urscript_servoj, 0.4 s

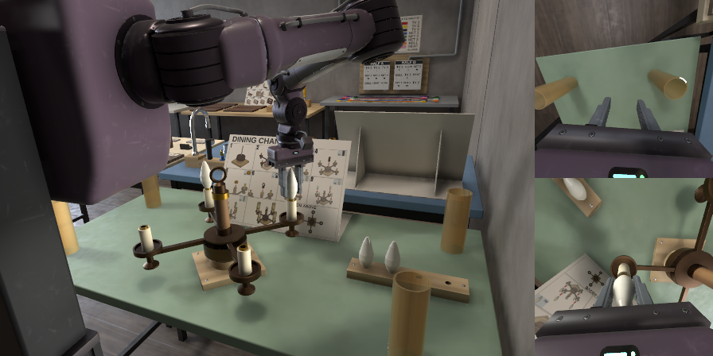R joints 100 45 -114 101 -72 5 96, 474 -217 962, -2 1 -100, -76 65 2, 33. L joints 113 58 -124 85 -77 13 9, 510 405 1018, 0 0 -100, 96 -26 0, 46. Torso joints 802. Base. Camera -360 -500 1308, 87 36 -33, 37 -93 -5
servoj([1.7493, 0.7854, -1.9939, 1.7678, -1.2571, 0.0826, 1.6793]) # right
rq_move(178) # right
servoj([1.9708, 1.0209, -2.1575, 1.4802, -1.3503, 0.2224, 0.1566]) # left
rq_move(148) # left
set_torso([0.802])
set_base([0.000, 0.000, 0.0000])

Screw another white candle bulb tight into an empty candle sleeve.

servoj([1.7524, 0.7907, -1.9955, 1.7744, -1.2537, 0.0807, 2.4062]) # right
rq_move(196) # right
servoj([1.9724, 1.0201, -2.1570, 1.4792, -1.3521, 0.2237, 0.1557]) # left
set_base([0.000, 0.000, -0.0003])
